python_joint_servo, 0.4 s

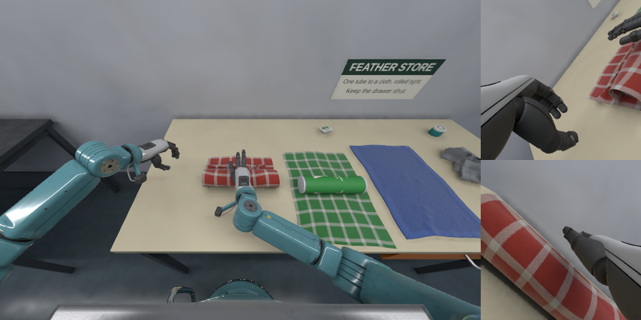R joints 28 9 -63 95 -42 -68 73, 510 -2 840, 54 0 -84, 84 1 54, 29, tips 55 104 74, 27 143 97, 4 153 102. L joints 27 51 -25 113 46 -52 12, 525 254 927, 24 -11 -97, -88 41 -26, 34, tips 15 -22 124, 21 -72 125, 4 -71 125. Torso joints 319. Base. Head 0 49. Camera 142 0 1372, 66 0 -75, 0 -100 0
right.servo_j([0.485, 0.157, -1.098, 1.659, -0.736, -1.186, 1.280])
right.gripper.move(0.029)
right.move_thumb(0.055, 0.104, 0.074)
right.move_index(0.027, 0.143, 0.097)
right.move_middle(0.004, 0.153, 0.102)
left.servo_j([0.465, 0.893, -0.440, 1.975, 0.810, -0.908, 0.206])
left.gripper.move(0.034)
left.move_thumb(0.015, -0.022, 0.124)
left.move_index(0.021, -0.072, 0.125)
left.move_middle(0.004, -0.071, 0.125)
torso.move(0.319)
base.move(0.000, 0.000, 0.000)
head.move(0.002, 0.851)

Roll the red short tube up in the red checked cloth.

right.servo_j([0.479, 0.154, -1.100, 1.632, -0.751, -1.167, 1.302])
right.move_thumb(0.056, 0.104, 0.074)
right.move_middle(0.004, 0.154, 0.102)
left.move_thumb(0.015, -0.023, 0.124)
